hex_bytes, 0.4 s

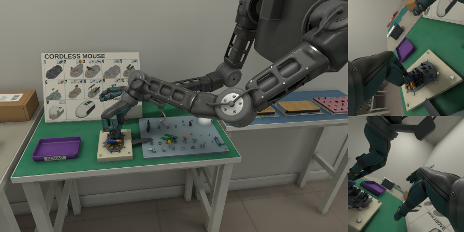R -229 498 907, -75 61 -27, -57 -79 -21, 96, tips 15 -12 123, 21 106 124, 4 106 125, -13 107 122. L -197 534 763, 3 97 -25, 98 1 18, 0, tips 15 -40 124, 17 -51 126, 6 -44 69, -10 -41 61. Base. Camera 587, 2 50 87, 100 -5 0

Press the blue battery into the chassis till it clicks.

800800800800800800000800800800800800800800800800800800800809801826800800800FFF7FE80E7FA800800800800800800800800800800800800
